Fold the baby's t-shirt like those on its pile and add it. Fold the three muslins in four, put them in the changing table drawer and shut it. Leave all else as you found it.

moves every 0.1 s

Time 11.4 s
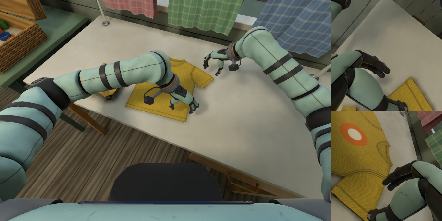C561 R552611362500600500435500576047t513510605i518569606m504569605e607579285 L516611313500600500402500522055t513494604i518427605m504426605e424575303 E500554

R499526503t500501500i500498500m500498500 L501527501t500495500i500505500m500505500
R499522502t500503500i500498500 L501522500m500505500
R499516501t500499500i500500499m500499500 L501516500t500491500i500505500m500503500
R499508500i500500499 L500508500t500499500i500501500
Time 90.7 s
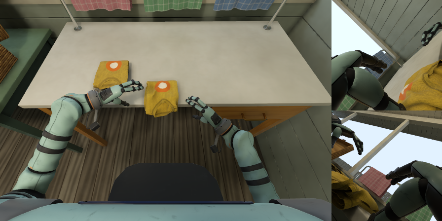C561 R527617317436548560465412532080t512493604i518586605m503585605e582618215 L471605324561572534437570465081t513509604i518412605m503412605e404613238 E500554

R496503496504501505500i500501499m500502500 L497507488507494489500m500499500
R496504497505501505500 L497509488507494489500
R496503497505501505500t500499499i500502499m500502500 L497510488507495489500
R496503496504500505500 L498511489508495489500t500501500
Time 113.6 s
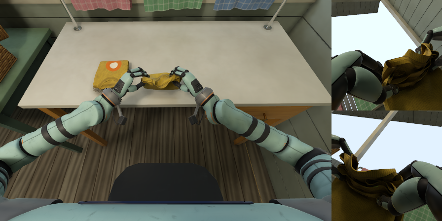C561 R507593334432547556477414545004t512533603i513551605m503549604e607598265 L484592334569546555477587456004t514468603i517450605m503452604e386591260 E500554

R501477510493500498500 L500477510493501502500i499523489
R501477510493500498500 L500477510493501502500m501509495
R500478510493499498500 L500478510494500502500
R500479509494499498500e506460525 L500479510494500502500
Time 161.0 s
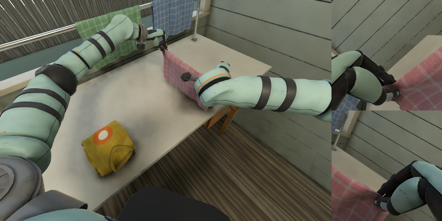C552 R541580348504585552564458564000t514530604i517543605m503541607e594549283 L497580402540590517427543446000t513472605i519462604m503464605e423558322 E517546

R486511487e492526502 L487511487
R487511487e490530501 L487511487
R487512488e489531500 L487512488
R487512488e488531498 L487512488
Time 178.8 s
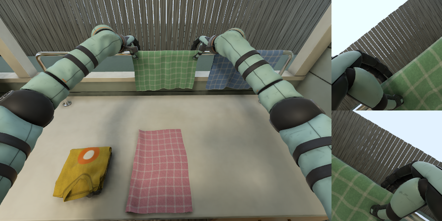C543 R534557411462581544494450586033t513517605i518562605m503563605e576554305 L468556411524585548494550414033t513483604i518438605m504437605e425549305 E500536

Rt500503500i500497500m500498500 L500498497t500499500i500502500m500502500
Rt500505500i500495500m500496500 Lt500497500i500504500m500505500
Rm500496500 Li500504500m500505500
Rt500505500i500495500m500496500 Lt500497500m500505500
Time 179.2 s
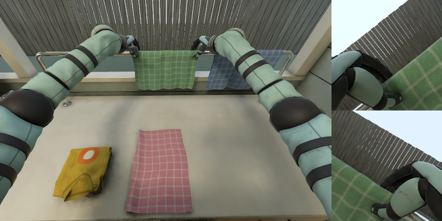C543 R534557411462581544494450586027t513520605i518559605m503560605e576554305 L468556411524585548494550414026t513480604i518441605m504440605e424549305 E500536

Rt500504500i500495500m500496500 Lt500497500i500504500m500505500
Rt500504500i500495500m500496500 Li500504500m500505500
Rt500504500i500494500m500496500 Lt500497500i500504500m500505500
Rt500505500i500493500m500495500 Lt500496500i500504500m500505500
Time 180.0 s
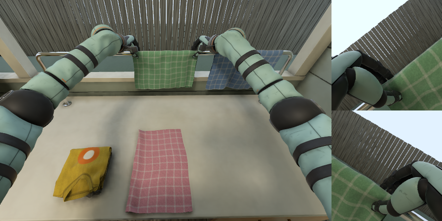C543 R534556411462581545494450586019t513523606i518555606m503554607e576554305 L468556411524585548494550414018t513478605i518447607m503448607e425549305 E500536

Rt501513496i499488497m500495497 Lt500492498i499507497m500506497
Rt501515496i499487497m500494498 Lt500487497i499510497m500507497
Rt501515496 Lt501485496i499512496m500508497
Ri500487496
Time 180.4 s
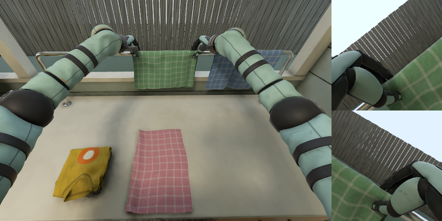C543 R534556411462581545494450586018t513524605i517555607m503554606e576554305 L468556411524585548494550414016t513477605i518448606m503449607e425549305 E500536

hold
hold
hold
hold
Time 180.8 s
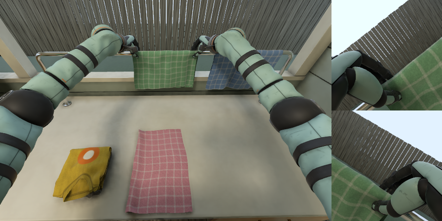C543 R534556411462581545494450586018t513524605i518555607m503554606e576554305 L468556411524585548494550414016t513477605i517448606m503449607e424549305 E500536

hold
hold
hold
hold
R500498497 L499498497
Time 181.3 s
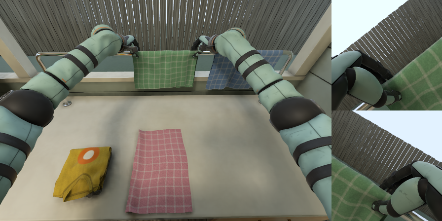C543 R534556411462581545494450586018t513524605i518555607m503554606e576554305 L468556411524585548494550414016t513477605i517448606m503449607e424549305 E500536

R500497496 L499497496
L499496495
R501496495
R501495494 L499495494
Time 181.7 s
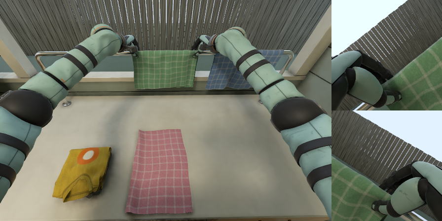C543 R534556411462581544494450586018t514524605i519555607m503554606e577554304 L468556410524585547494550414016t513477605i517448606m503449607e424549304 E500536

R501494494 L499494493
R501494494 L498493493
R501494493 L498492493
R501494493 L499492492
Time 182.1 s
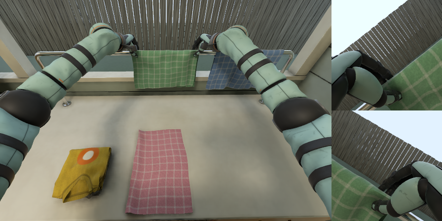C543 R535555410462581544494450586017t514524605i518553606m503554606e578554304 L468556410524585547494550414016t513477605i517448606m502448607e423549304 E500536

R500496494 L499493493
R500498496 L500496495
R500500499 L500500498
R500501500 L500501499
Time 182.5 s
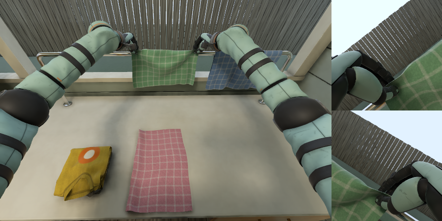C542 R535553410462581545494449586003t514534603i518547604m503552605e578554306 L468553409524584548494551414003t514468603i517454604m503450606e422548305 E500536

R500500499 L499501499
R501499498 L499500498
R501498498 L499499498
R501498498i499494499 L499498498
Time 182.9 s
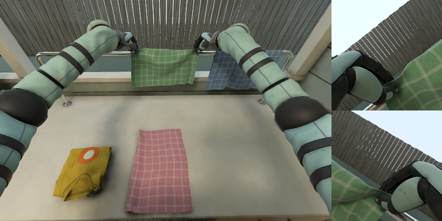C543 R535553409462581544494450586002t514534603i518547604m503550605e579554305 L468553409524585548494550414001t514467603i517454604m503452605e422548305 E500536

R501497497 L500498497
Rt500505498m500498499 L500498497
R500496497t500506498i500494498m500497499 L499497497
R500496497 L499496497
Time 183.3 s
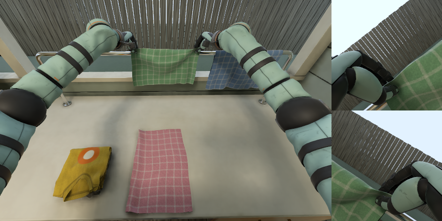C543 R536552409462581544494450586001t513533603i518545605m503549604e579554304 L467552408524585548494550414000t514467603i517454604m503455605e421548304 E500536

R500496497 L499496497
R501496496t500507498 L500496496
R501496496 L500496496
R500496497 L500496497
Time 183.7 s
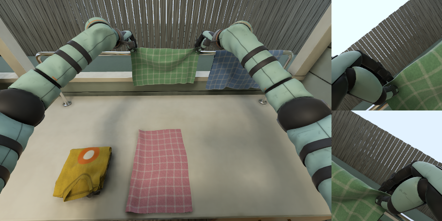C543 R536551408462581544494450586001t514533603i518546605m503548604e580553304 L467551407524585548494550414000t514467603i517454604m503455605e421547304 E500536

R500496497 L500496497
R500496497 L500496497
R501497497 L500496496
R501496496 L499496496
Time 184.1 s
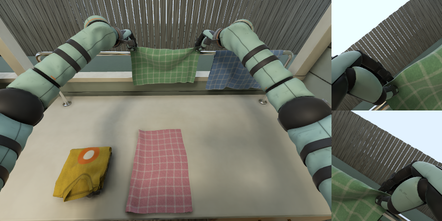C543 R536550408462581544494450586001t514533603i518546605m503548604e580553304 L467550407524585548494550414000t514467603i517454604m503455605e420547304 E500536

L499497497
hold
R500498498
hold
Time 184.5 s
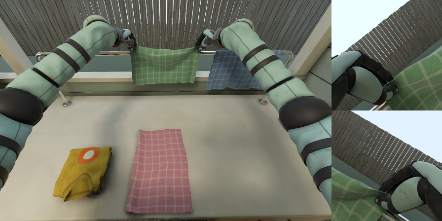C543 R536550408462581544494450586001t514533603i518546605m503548604e581553304 L467550407524585548494550414000t514467603i517454604m503455605e420547304 E500536

hold
hold
hold
R500498497 L500498497
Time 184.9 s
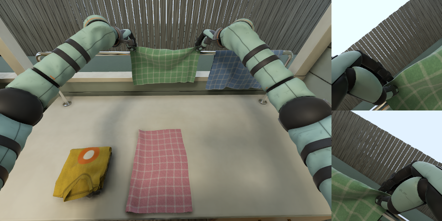C543 R536550408462581544494450586001t514533603i518546605m503548604e581553304 L467550407524585548494550414000t514467603i517454604m503455605e420547304 E500536

hold
hold
hold
hold
hold
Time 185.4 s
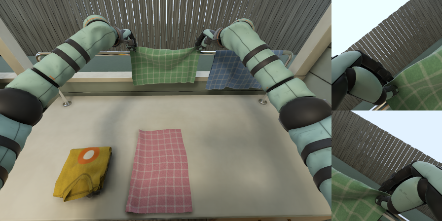C543 R536550407462581544494450586001t514533603i518546605m503548604e581553304 L467550406524585548494550414000t514467603i517454604m503455605e420547304 E500536

R500493496t501511496i499491496m501497499 L499494496t500491497i500508497m501504498
R500488494t501512495i499490496 L498489495t500490496i500509497
R501484492m500496499 L498483493
R501480491t501512495 L498479492t500489496
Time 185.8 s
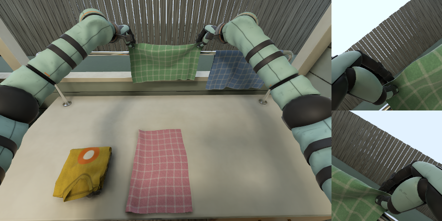C543 R537545406462581545494450586001t514534603i518546605m504548604e582551304 L466545405524585548494550414000t515467603i518455605m504455604e419545303 E500536

R501477490 L498477491i499509496m500504498
R501476490t501513495 L498476491
R501475490 L499475491m500505498e501486499
R501475490 L500475491e501486498
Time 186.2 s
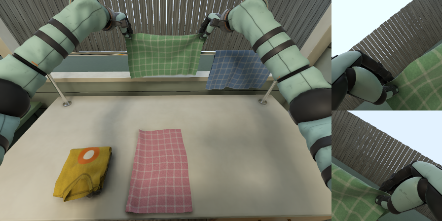C543 R537535402462581544494450586000t514534603i518546605m503548605e583547303 L465535402524585548494550414000t515467603i518455605m504455604e418540303 E500536

R500475490i499489496 L500475490
R500475490 L500475490i499510496
R500475490 L500475490
R500476490 L500476490
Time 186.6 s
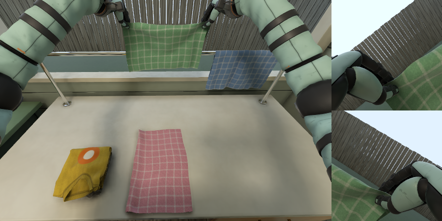C543 R537525399462581544494450586001t514533603i518545605m503548605e583542303 L466525398524585548494550414000t514467603i517455605m504456605e418535302 E500536

R499475489m500496498 L500475489t500488496
R499475489 L500475489
R500473488 L500473488
R501472487t501514495 L500473487
